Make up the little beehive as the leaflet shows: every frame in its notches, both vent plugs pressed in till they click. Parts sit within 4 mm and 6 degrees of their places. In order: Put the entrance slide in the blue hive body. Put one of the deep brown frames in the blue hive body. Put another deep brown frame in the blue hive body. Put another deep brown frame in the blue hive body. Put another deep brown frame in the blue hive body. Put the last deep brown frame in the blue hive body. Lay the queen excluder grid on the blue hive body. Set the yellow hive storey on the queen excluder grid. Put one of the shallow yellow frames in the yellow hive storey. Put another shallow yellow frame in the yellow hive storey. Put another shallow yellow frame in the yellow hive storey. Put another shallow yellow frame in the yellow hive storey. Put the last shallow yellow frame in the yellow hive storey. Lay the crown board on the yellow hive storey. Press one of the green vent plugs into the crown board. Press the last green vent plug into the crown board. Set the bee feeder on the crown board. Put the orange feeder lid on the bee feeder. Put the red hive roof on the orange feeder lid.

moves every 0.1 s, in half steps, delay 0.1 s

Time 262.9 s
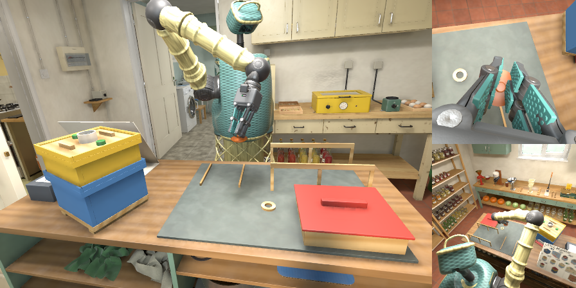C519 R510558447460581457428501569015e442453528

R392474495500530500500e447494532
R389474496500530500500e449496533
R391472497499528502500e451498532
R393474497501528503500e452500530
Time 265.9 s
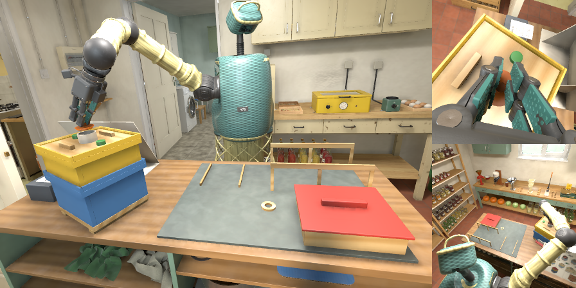C519 R387538442444581517529500596015e401464549

hold
hold
R503508499
R503518499
R502522501
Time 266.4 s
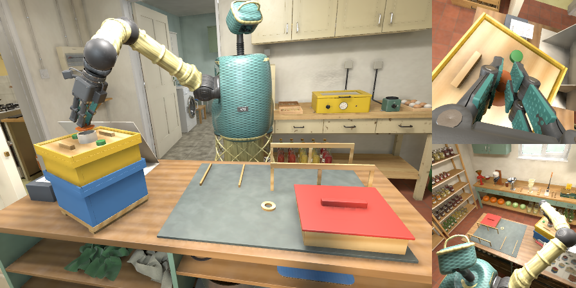C519 R388540442444581517529500596015e401464548

R502518501497500501515
hold
R502502501500500500500
hold
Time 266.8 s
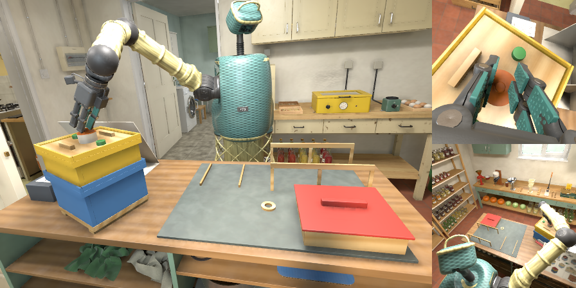C519 R388543442444581516529501596030e401464548

hold
hold
hold
R502482501e496500503
R502468501
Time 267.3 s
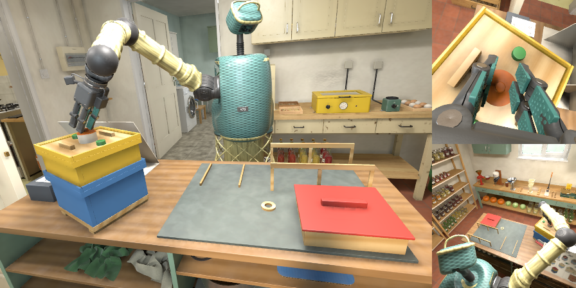C519 R388543442444581517529501596030e400465548

R502460501
R502462501
R503468499
R502478501
